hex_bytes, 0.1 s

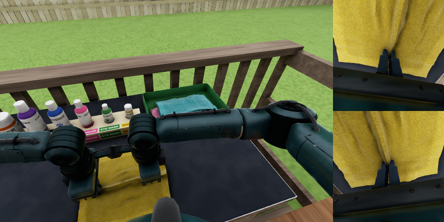R -49 468 228, 0 100 1, -25 -1 97, 5. L -196 468 190, 0 100 0, 25 0 -97, 4. Base. Head 0 42. Camera 484, 0 67 74, 100 0 0

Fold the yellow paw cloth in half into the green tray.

8008017F5800800800F648008007F3800800800F69800800800800800
